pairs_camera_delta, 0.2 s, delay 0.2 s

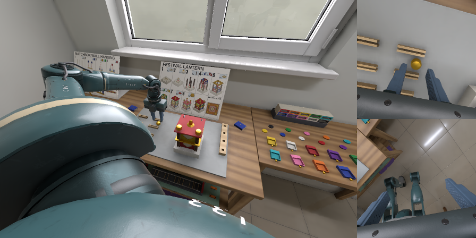R 386 123 85, 0 74 67, 66 50 -56, 110. L -117 -5 714, 1 75 66, 95 21 -24, 38. Base. Head 48 42. Camera 530, 0 -74 -67

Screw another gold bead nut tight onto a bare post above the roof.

R: position x=+0 y=+0 z=+0 | L: position x=+0 y=+3 z=+3 rotation rx=+0.1 ry=-0.3 rz=-0.2 | base forward=+0 left=+0 turn_left=+0.0
